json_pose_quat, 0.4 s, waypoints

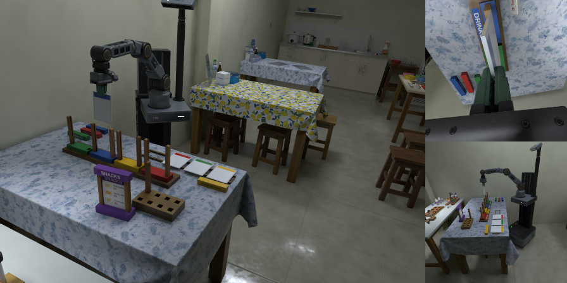R 491 -371 386, 4 -5 -100, 71 -70 7, 3. Base. Camera 2018 -390 839, -84 35 -42, 34 94 8
{"arm": {"position": [0.491, -0.371, 0.386], "rotation": [0.032, 0.923, 0.383, 0.010], "gripper": 0.003}, "base": [0.000, 0.000, 0.000]}

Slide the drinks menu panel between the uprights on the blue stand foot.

{"arm": {"position": [0.495, -0.396, 0.372], "rotation": [-0.003, 0.925, 0.380, -0.006], "gripper": 0.000}}
